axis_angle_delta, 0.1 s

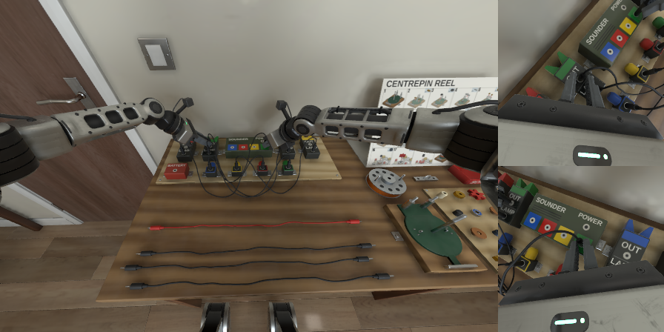R 602 -70 70, 50 40 -77, 63 -78 0, 10. L 617 159 68, 30 -58 -76, -89 -46 -1, 18. Base. Head 0 47. Camera 120 0 465, 68 0 -73, 0 -100 0

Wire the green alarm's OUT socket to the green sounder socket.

right position: 0.0 0.1 -0.1; rotation: 0.38 0.77 0.50 0.2; gripper: 0.1
left position: 0.1 -0.3 0.7; rotation: 0.54 0.56 -0.63 0.8
